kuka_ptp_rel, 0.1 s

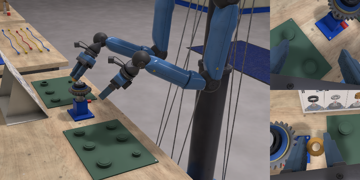R joints 16 -5 117 15 -73 158, 531 -288 161, 66 6 -75, 11 -99 1, 33. L joints -20 -2 117 19 -78 154, 484 -10 181, 44 -50 -75, -75 -66 0, 94. Torso joints 801. Base. Camera 1062 1208 782, -46 -79 -40, -87 49 3

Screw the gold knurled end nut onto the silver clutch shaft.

R: PTP_REL {A1 -1.78, A2 0.99, A3 1.69, A4 0.20, A5 -2.60, A6 1.12}
R: GRIP(0.0)
